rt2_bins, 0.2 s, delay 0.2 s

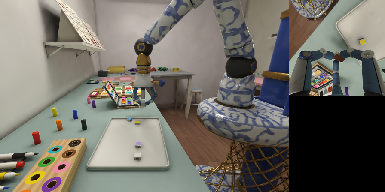R 481 2 55, 0 0 -100, 92 39 0, 18, tips 0 -16 131, 16 7 133, -16 7 132. Base. Camera 503 592 277, -4 -96 -29, -100 4 0

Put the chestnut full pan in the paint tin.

0 132 115 129 128 128 155 248 128 128 128 128 128 128 128 128 128 128 128 128
